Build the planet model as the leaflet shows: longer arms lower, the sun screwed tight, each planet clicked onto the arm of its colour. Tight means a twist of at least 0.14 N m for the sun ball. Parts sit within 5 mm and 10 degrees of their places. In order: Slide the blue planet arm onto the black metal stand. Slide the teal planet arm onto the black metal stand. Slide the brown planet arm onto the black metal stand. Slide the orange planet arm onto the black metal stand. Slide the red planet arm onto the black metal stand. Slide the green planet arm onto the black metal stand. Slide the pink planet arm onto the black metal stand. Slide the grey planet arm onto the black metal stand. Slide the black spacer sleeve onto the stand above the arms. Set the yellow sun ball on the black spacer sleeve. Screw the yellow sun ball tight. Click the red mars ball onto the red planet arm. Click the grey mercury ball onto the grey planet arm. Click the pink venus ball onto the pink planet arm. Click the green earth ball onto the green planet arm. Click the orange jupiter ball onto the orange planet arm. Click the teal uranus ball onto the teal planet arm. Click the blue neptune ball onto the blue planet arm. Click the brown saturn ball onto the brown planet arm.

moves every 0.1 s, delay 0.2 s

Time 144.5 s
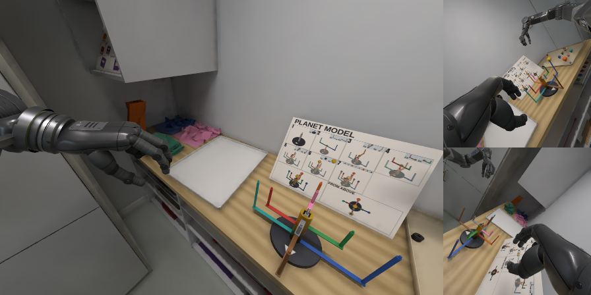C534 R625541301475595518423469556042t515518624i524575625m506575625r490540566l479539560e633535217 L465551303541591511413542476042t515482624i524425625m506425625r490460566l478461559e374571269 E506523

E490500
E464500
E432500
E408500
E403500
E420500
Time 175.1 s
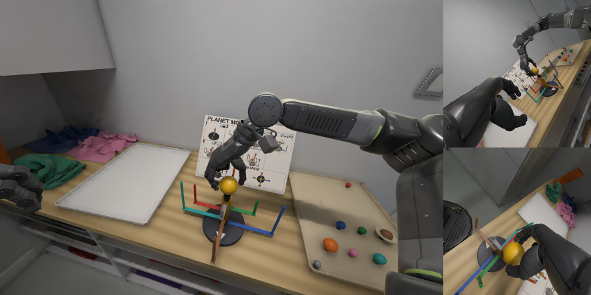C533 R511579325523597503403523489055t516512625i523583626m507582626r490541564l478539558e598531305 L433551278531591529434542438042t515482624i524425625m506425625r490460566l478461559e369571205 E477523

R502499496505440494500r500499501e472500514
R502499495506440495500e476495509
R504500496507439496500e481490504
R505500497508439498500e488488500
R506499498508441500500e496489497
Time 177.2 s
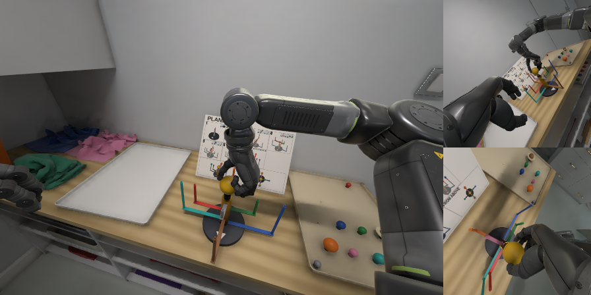C533 R512579325456588516583547469049t515515625i523580626m507579626r490540566l479539559e586527310 L433551278531591529434542438042t515482624i524425625m506425625r490460566l478461559e369571205 E477523

R497498496500553501500t502518497i499491499m499491498e495494499
R496499496500560501500r500500497e494493499
R496499497500562500500t502518497i499490499m500490498r500500497l501501498
R495499497500561500500l501501498
R495499498500562500500r500500497l501501498
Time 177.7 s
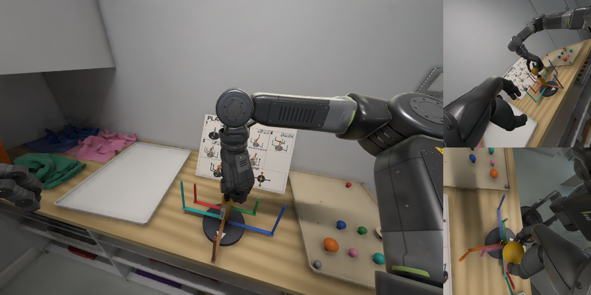C533 R511579324477588541542547422046t515517624i524578625m506577625r490540563l479539556e583524310 L434551278531591529434542438042t515482624i524425625m506425625r490460566l478461559e369571205 E477523

R495499500500561501500i499491499l500500498
R496498501500562501500i499492499m500492498r500501497l500500498
R496498502500561501500e500489493
R497499503501562501500r500501498l500501498e501490493
R498499503501562501500e504497496
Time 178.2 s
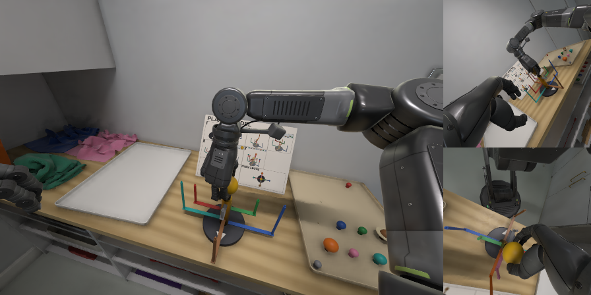C533 R511579324525588540453547425046t514516624i524577626m506576625r490540559l479540553e581518307 L434551278531591529434542438042t515482624i524425625m506425625r490460566l478461559e369571205 E477523

R499499503500562500500
R500499504500563500500r500501499l500501499e505496495
R501498504500561500500e506496495
R502499504501561501500e507498495
R503499503501561500500t505519497m500491498r499501499e506496494
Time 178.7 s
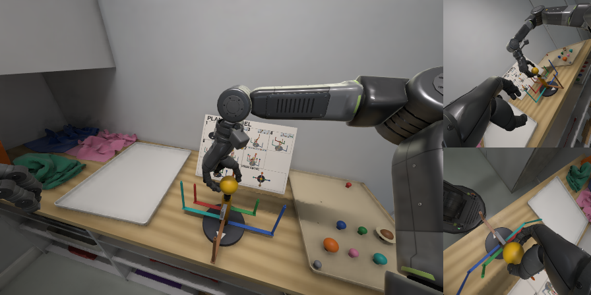C533 R510579325547588496412547506046t513516624i524577626m506577625r490541557l478542551e582514304 L434551278531591529434542438042t515482624i524425625m506425625r490460566l478461559e369571205 E477523

R504499502501562500500e505496494
R505499502500562500500e505496495
R506499501500562500500e504496495
R506499499500561500500e503496496
R505499498500561500500e501497497
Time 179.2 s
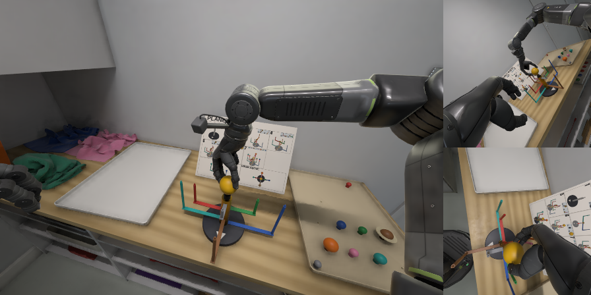C533 R511579326520588457463547580046t513516624i524577626m506577625r490542556l478542551e585513301 L434551278531591529434542438042t515482624i524425625m506425625r490460566l478461559e369571205 E477523

R505499497500560500500e500498498
R504499497500550499500e497496498
R502499497500537499500t506518497r500501500e497498500
R501499498500520500500
R500499499500508500500
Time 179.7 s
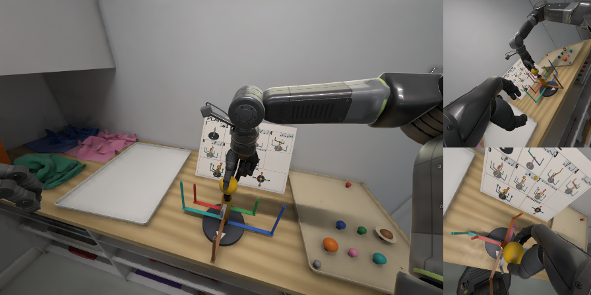C533 R512579326474588461548547574046t513516624i524578626m506577625r490542556l478542551e586511300 L433551278531591529434542438042t515482624i524425625m506425625r490460566l478461559e369571205 E477523

hold
hold
R500499499500500500500
hold
hold
